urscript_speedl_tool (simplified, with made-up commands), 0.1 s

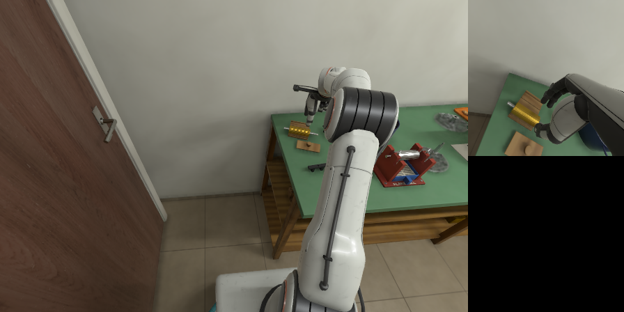R 350 644 818, 0 100 -1, 28 1 96, 53, tips 21 29 177, 34 104 178, 9 104 178, -14 57 93, -30 56 84. Base. Head -5 48. Camera 767, 0 74 67, 100 0 0

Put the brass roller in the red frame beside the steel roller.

speedl(in_tool([0.059, 0.019, 0.090, 0.00, 0.00, 0.00]), a=5)
rq_move(155)
set_thumb([0.000, 0.000, 0.000])
set_index([0.000, 0.000, 0.000])
set_middle([0.000, 0.000, 0.000])
set_ring([0.000, 0.000, 0.000])
set_little([0.000, 0.000, 0.000])
set_base([0.000, 0.000, 0.00])
set_head([0.00, 0.00])
